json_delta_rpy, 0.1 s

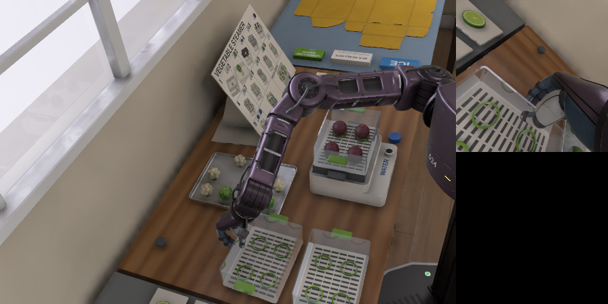R 611 -66 57, -13 12 -98, 75 -64 -18, 16, tips 13 25 104, 20 54 106, 5 54 105, -8 34 56, -18 33 50. Base. Camera 698 690 1057, -10 -73 -67, -96 25 -13

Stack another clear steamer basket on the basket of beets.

{"arm": {"grip": 0.19, "thumb": {"thumb_x": 0.0, "thumb_y": 2.6, "thumb_z": 0.0}, "index": {"index_x": 0.0, "index_y": -3.1, "index_z": 0.0}, "middle": {"middle_x": 0.0, "middle_y": -2.4, "middle_z": 0.1}}}
